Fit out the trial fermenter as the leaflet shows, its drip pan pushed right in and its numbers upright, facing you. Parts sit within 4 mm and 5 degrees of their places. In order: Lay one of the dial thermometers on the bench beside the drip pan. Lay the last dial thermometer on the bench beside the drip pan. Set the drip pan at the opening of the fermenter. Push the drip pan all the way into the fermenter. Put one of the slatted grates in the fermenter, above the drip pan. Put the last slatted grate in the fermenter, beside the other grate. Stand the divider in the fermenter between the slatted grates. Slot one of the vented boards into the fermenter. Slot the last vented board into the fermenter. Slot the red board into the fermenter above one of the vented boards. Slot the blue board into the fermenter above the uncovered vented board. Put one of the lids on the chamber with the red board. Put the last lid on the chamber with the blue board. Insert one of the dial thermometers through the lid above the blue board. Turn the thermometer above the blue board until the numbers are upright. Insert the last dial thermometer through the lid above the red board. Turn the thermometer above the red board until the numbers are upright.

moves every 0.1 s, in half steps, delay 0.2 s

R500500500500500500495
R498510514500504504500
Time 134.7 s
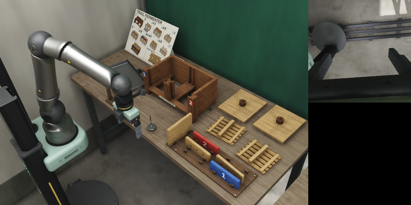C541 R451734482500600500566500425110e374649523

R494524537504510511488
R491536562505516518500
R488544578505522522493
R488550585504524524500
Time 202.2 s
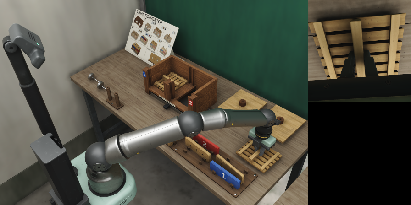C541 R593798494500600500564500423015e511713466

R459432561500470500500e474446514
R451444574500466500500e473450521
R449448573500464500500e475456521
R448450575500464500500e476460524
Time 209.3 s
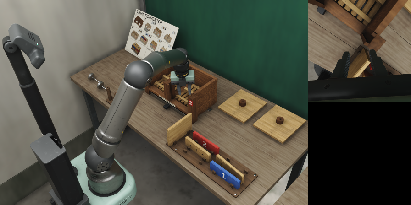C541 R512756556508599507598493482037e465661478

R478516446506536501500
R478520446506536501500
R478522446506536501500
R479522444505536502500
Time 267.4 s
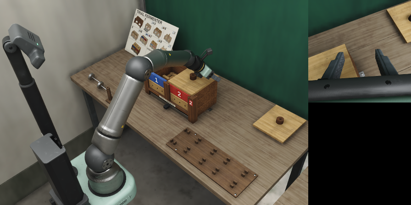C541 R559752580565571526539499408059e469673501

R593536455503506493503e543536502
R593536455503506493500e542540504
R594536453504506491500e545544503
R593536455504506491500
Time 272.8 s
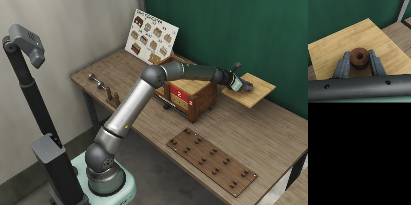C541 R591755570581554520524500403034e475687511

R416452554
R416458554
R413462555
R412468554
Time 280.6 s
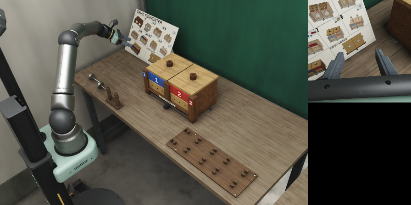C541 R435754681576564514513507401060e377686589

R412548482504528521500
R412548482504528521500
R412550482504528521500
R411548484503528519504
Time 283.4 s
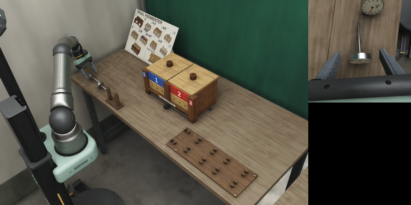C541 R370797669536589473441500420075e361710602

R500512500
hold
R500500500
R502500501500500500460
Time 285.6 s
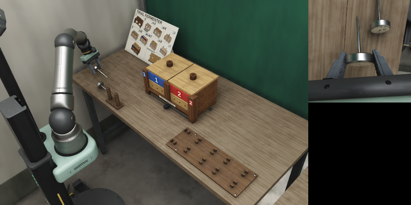C541 R385784664526596485438505422049e374689591

R579436476519506517500
R579438476520504518500
R577438476520504518500
R581440475519506517500
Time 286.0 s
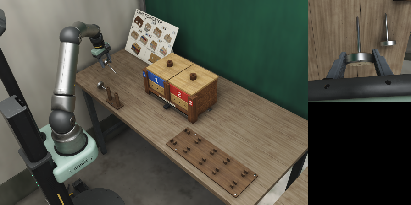C541 R405769658511599501434508425049e389672574

R581442475519506517500
R584444474519504517500
R585446473518504519500
R587450473518506519500
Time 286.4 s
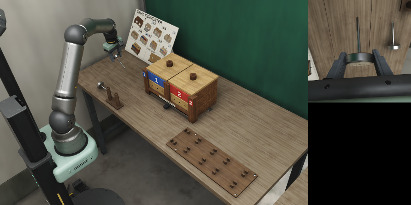C541 R423755653498599516430510429049e399666561

R589452474520506520500
R588454472520504520500
R589458472518504519500
R592460471518504519500e561518468
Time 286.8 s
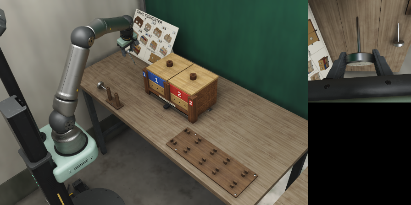C541 R440746647487595528426509433049e407665554

R592464471518504519500
R595466470517504521500
R592466471517504521500
R595466470518504519500
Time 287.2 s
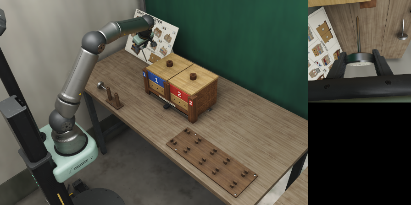C541 R462736640473586543423507437049e423670546

R595466470518504519500
R595468470517504521500
R589474472515504520500
R559502481511502514500
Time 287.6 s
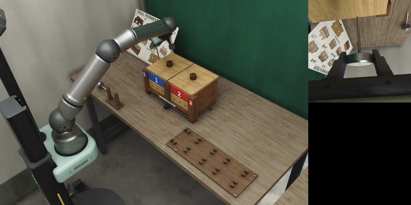C541 R483728634462575554420503440049e438683544

R530530492507502508500
R510526498
R503510499500500500500
hold
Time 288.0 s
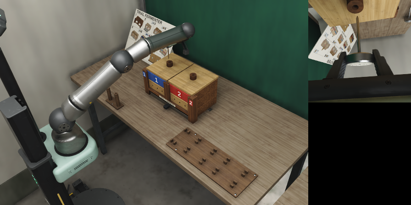C541 R494729630456567560419500441049e445692544

hold
R500512500
R500522500
R500528500498500499500
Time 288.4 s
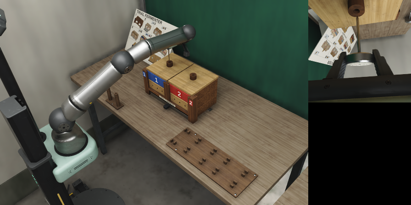C541 R495730630456567560419500441049e445692544

R500530500
R500538500
R501550498
R500558500
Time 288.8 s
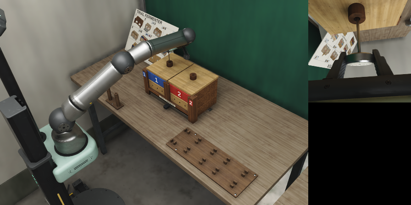C541 R495737630457568560419500441049e446693543

R500558500
R500550500
R500538500
R500528500
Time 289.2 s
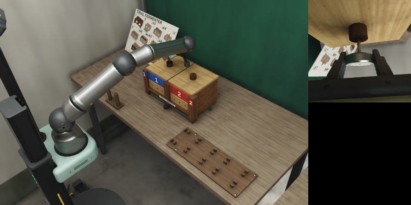C541 R495748630456568559419500441049e447695543

R502518501
hold
R500502500
hold
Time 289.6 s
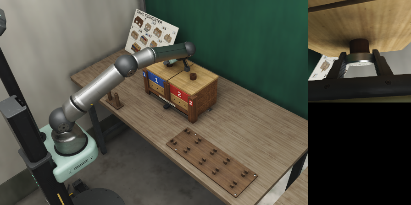C541 R495754630457568560419500441049e448697543

hold
R500502500500500500522
hold
hold
hold
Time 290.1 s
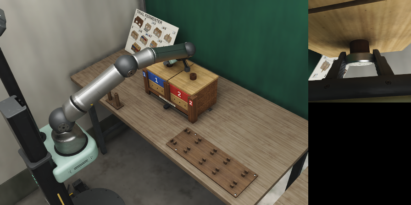C541 R495755630457567560419500441066e448697543

hold
hold
R500470500
R500444500498500499500
R500440500491498491500
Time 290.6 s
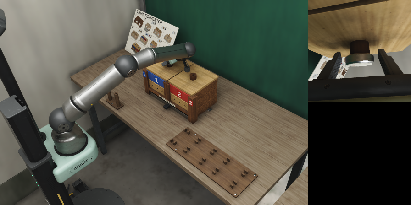C541 R495752630456567560419500441071e448696543

R500456500481496483500
R500476500478494477500
R502492496476494476503
R503500497473494477500
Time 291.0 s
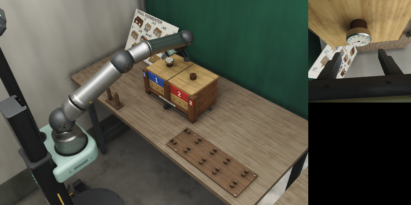C541 R495742630463578550421502439071e443691547

R503500497473494477500
R503500497474492475500
R504500495472492474500
R502498496471494476500
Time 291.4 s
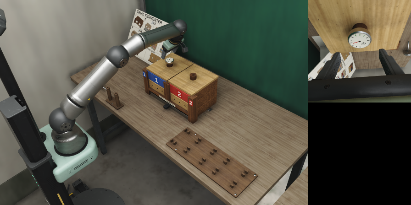C541 R496742629475591534424504435074e439690553

R502498496472494479500
R502500495472492479500
R504506495472492479500
R501522498481494485500
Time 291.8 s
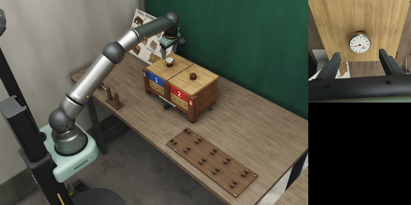C541 R496742628490599513428502430074e434690560

R501538498488496492500
R501528498
hold
R500498500
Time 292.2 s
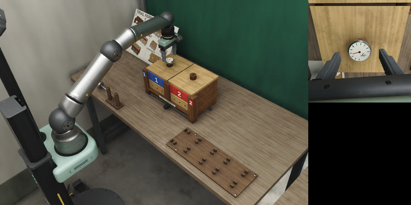C541 R497748628500600500431500427074e431691566

hold
R500504500
R500520500
R503536499
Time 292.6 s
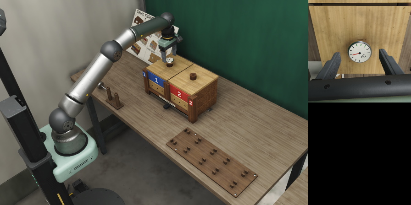C541 R497748628500600500431500427074e431691566

R501536498
R500524500
R500510500
hold
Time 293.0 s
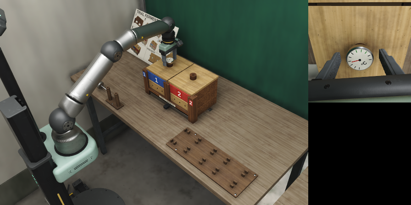C541 R497754627500600500431500427074e431691566

R500500500
R500500500501500498460
R500500500500500500460
R498498499500500500460
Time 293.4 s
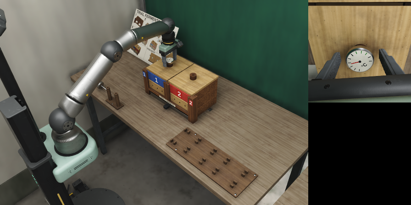C541 R497755627500600500431500427056e431691566

R499502502500500500490
R500500500500500500490
R500500500500500500490
hold
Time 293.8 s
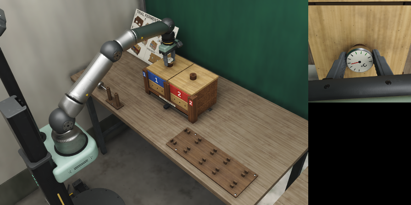C541 R497755627500600500431500427049e431691566

hold
hold
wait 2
R502500501500486500500
R502500501500472500500e508502493
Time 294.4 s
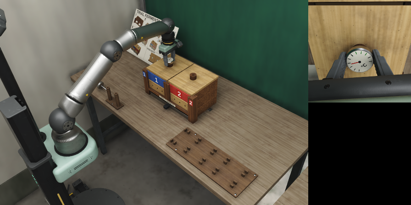C541 R497755627500600500431500427049e431691566

R500500500500466500500
R500500500500466500500
R500500500500466500500
R500500500500466500500
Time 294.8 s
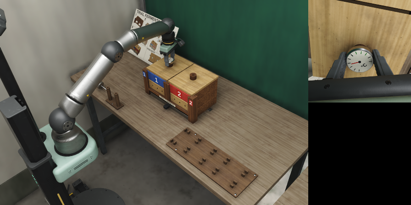C541 R497755627500600500450500413049e432691565

R500500500500466500500
R499500502500466500500
R500500500500466500500
R500500500500468500500
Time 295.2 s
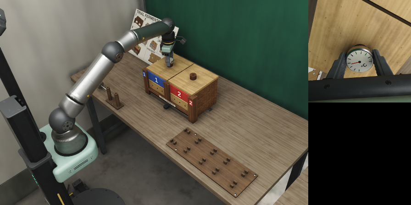C541 R497755628500600500475500403049e433691564

R500500500500468500500
R500500500500468500500
R500500500500480500500
hold
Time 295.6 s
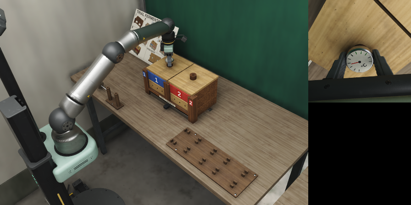C541 R497755628500600500499500400049e433691563

hold
R500498500500500500522
hold
R500500500
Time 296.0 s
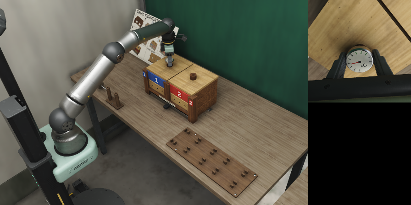C541 R497755628500600500502500400051e433691563

hold
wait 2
R500470500
R493442501498502499500
R460450506494506493500
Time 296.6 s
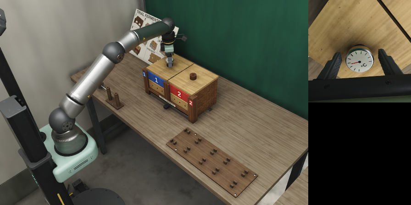C541 R497755628500600500502500400071e433691563

R427478511491512487500
R406502513490516484500
R404520514490516482500
R404528514489516482500
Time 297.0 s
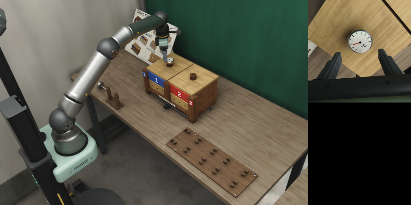C541 R486746629507600495496496400071e422680563

R401528515489518482500e438470511
R401530515490518482500
R404532514490516482500
R404534514491516481500
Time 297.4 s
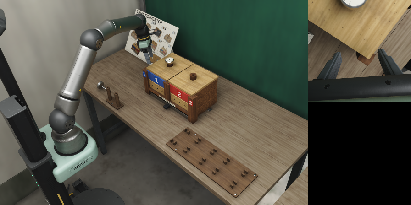C541 R464752632519597486482489402071e407672566

R404536514492516479503
R405538512492516479500
R406540514492516479500
R407542515492516479500
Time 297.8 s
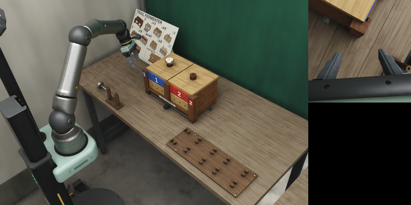C541 R446759635530593478470487406074e397671570

R408544513494516480500
R409546512494514480500
R409548512495514478500
R410548514495514478500
